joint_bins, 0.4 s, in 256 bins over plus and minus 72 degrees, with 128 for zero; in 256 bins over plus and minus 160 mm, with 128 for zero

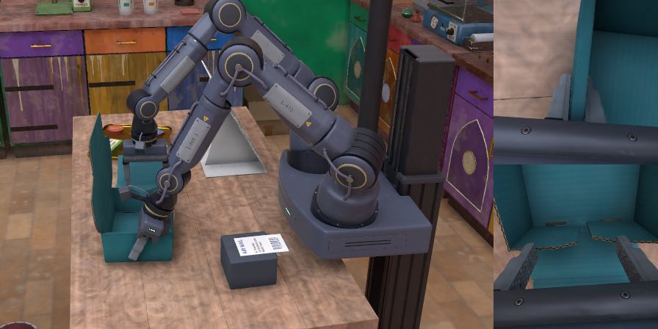R joints -16 50 -10 87 -15 49 -67, 524 -123 90, 0 1 -100, 100 -5 -1, 87. L joints -28 60 -28 100 -9 2 19, 562 110 25, 44 -3 -90, -6 -100 0, 10. Torso joints 540. Base. Camera 525 1492 923, -15 -89 -44, -99 15 2

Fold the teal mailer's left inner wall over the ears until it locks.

128 126 128 128 128 129 129 204 128 127 128 128 128 129 128 19 128 128 128 128
